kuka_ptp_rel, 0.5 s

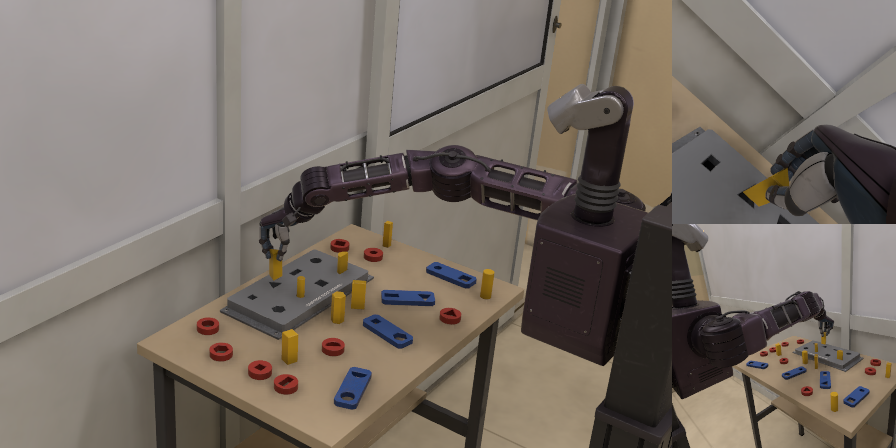R joints 94 -3 -115 41 83 -52 52, 688 35 98, -1 0 -100, 100 1 -1, 10, tips 13 26 105, 20 49 106, 5 47 106, -9 36 47, -18 35 43. Torso joints 602. Base. Camera -451 1395 1051, 53 -72 -44, -79 -61 5

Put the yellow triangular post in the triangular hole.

PTP_REL {A1 0.59, A2 1.27, A3 -3.29, A4 6.01, A5 -6.03, A6 2.73, A7 8.01}
GRIP(0.0)
SET_ring({ring_x 0.2, ring_y 1.0, ring_z 0.1})
